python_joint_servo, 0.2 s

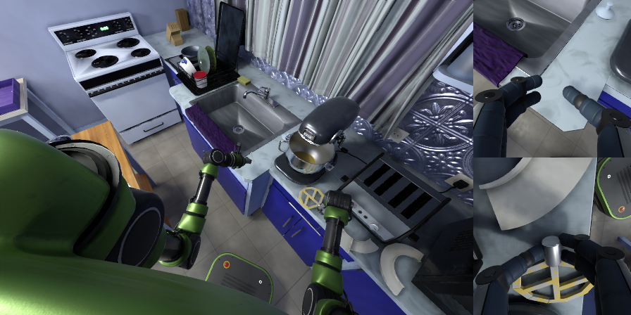R joints 1 1 94 -18 -59 -146, 541 -253 931, 3 6 -100, -87 50 0, 16, tips 0 -17 144, 12 16 146, -12 16 146. L joints 10 -2 105 50 -73 61, 600 210 1034, 71 0 -71, -1 -100 0, 26, tips 0 22 146, 12 -21 147, -12 -21 147. Torso joints 791. Base. Head 23 55. Camera 100 29 1786, 53 23 -82, 39 -92 0
right.servo_j([0.025, 0.023, 1.644, -0.311, -1.032, -2.546])
right.gripper.move(0.016)
right.move_thumb(0.000, -0.017, 0.144)
right.move_index(0.012, 0.016, 0.146)
right.move_middle(-0.012, 0.016, 0.146)
left.servo_j([0.166, -0.041, 1.827, 0.865, -1.267, 1.057])
left.gripper.move(0.026)
left.move_thumb(0.000, 0.022, 0.146)
left.move_index(0.012, -0.021, 0.147)
left.move_middle(-0.012, -0.021, 0.147)
torso.move(0.791)
base.move(0.000, 0.000, 0.000)
head.move(0.405, 0.956)

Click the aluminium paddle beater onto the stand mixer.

right.servo_j([0.026, 0.023, 1.678, -0.306, -1.064, -2.558])
right.gripper.move(0.001)
right.move_thumb(0.000, 0.015, 0.126)
right.move_index(0.012, -0.012, 0.132)
right.move_middle(-0.012, -0.012, 0.132)
left.move_index(0.012, -0.021, 0.146)
left.move_middle(-0.012, -0.022, 0.146)
base.move(0.000, 0.000, 0.001)
